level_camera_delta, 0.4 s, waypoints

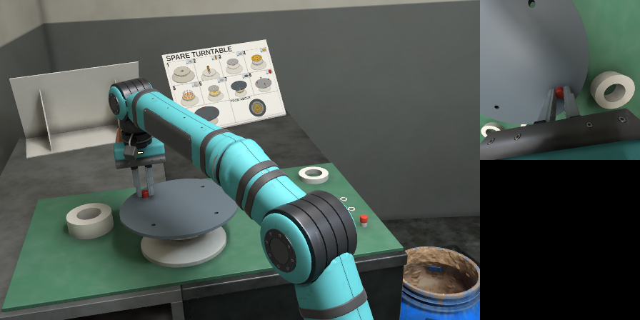R -254 573 1140, 0 100 0, -97 0 -23, 15. Camera 701, -2 41 91, 100 5 0

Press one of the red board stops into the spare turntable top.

R501513499500500500485
